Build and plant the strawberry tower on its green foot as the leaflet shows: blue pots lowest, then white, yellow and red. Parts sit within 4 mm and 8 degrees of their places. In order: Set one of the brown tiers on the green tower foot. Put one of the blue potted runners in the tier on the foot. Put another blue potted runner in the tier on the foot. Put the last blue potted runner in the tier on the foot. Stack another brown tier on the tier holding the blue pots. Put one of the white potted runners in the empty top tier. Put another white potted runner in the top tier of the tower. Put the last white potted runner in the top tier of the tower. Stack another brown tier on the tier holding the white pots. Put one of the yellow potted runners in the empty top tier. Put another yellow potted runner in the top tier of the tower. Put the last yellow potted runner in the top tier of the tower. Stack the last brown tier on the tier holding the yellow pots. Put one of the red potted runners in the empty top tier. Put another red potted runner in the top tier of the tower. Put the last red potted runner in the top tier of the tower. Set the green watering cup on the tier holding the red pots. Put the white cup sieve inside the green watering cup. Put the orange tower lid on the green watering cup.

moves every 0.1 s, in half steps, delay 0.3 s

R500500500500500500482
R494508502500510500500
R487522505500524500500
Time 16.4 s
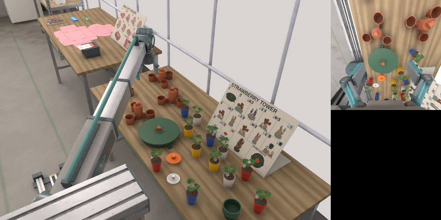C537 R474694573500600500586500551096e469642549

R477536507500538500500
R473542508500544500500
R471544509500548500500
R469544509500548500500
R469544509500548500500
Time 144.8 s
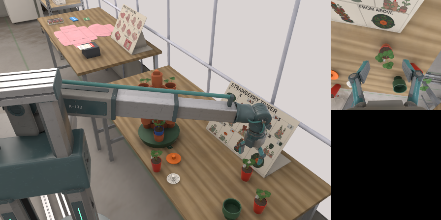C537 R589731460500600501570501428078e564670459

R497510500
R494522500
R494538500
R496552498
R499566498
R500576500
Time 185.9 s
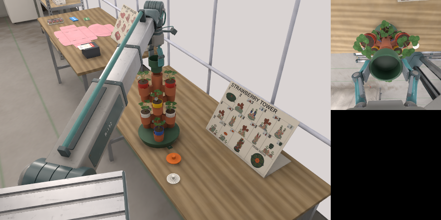C537 R488653536500600500563500422070e482602513

R500508500
R500510500
R500500500
hold
hold
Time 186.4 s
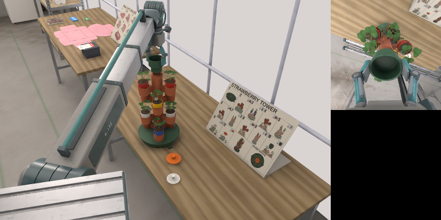C537 R488653536500600501583500444070e482603513

R500500500500502500500
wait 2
R500500500500492500500
R500498500500476500500
R500498500500450500500
R500498500500416500500
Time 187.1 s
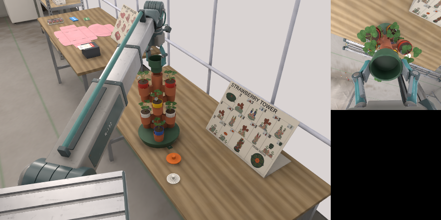C537 R488653536500600500582500443070e482603513

R499500498500408500500
R500502500500430500500
R500506500
R500508500
R500510500
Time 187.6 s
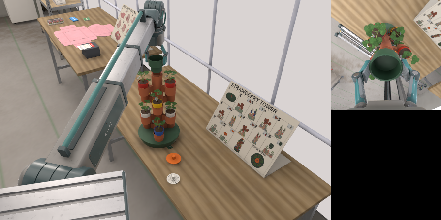C537 R488653536500600500598500482070e482602512

R500500500500502500500
hold
hold
hold
R500498500500500500500
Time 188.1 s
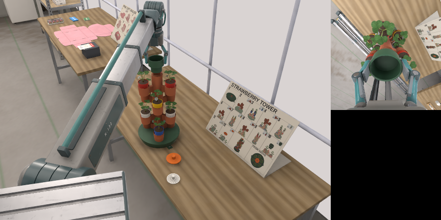C537 R488653536500600500600500492070e482603513

hold
R500498500500490500500
R500500500500476500500
R500500500500458500500
R500500500500442500500
R500500500500442500500
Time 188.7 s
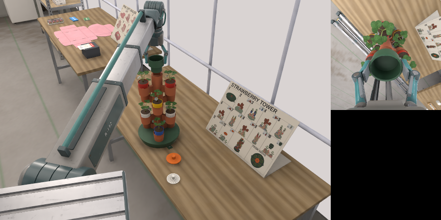C537 R488653536500600500600500494070e482602513

R500502500
R500504500499480498500
R500506500
R500508500
R500508500
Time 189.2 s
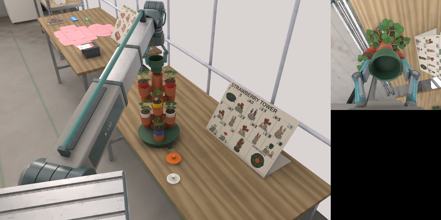C537 R488653536500600500597500526070e482603513

R500508500
R500510500
R500512500
R500516500
R498514501
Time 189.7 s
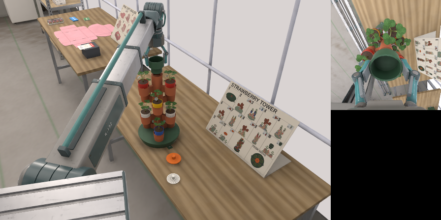C537 R488655536501600500596500527070e481604513

R500512500
R500510500
hold
hold
hold
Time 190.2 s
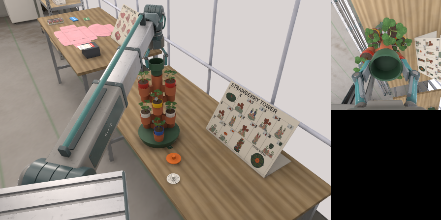C537 R488658536501600500596500527070e481606513

R498502501500500500520
hold
hold
R500500500
hold
hold
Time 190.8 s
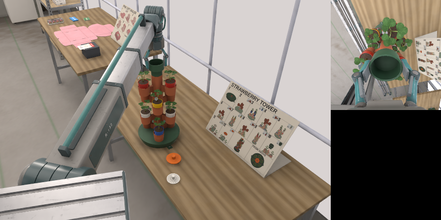C537 R488658536501600500596500527076e481607513

R500496497
R500468494
R504436483500502500460
R512438450500506500460
R523466411498510501460
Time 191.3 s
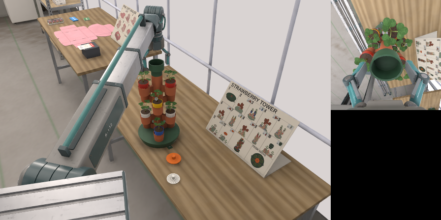C537 R488657536501600500596500527090e481606513

R529510382498514501500
R532536369500516500460
R532552366500516500471
R532556366500514500500
R533560368500514500500
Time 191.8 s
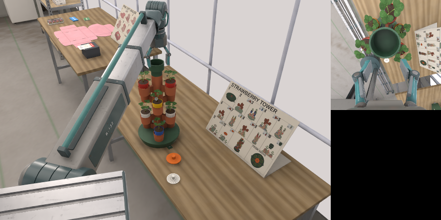C537 R492652520500600500598500521055e485602497

R533560368500514500500
R532562369500516500500
R530566370500516500500
R530570373499516498500
R531576377499516498500
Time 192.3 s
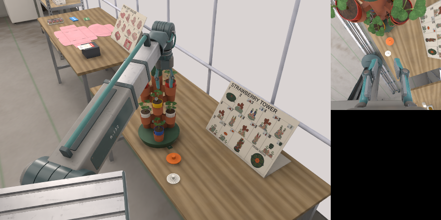C537 R499664494500600500599500511040e489613471

R529586384499516498500
R526596393500514500500
R522610409500514500500
R518622429500514500500
R512634455499516498500
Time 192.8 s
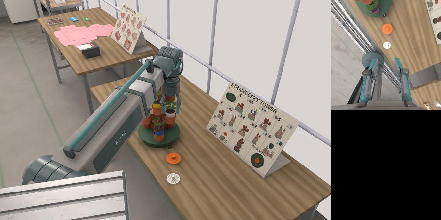C537 R505680470500600500600500500040e492627448

R506642476499516498500
R502646490499516498500
R499646496500516500500
R500646497500516500500
R499646498500514500500
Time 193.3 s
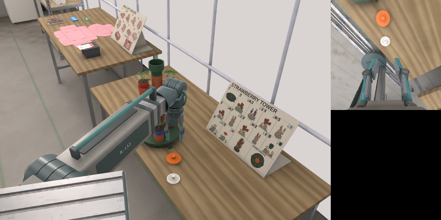C537 R507706460500600500599500489041e494648439

R500644500500514500500
R500636500500514500500
R500618500500512500500
R499594498
R499560498
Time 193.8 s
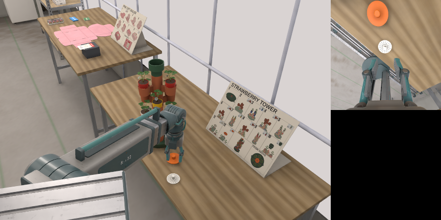C537 R507735460500600500598500479041e494672440

hold
R500510500
hold
hold
R497530500
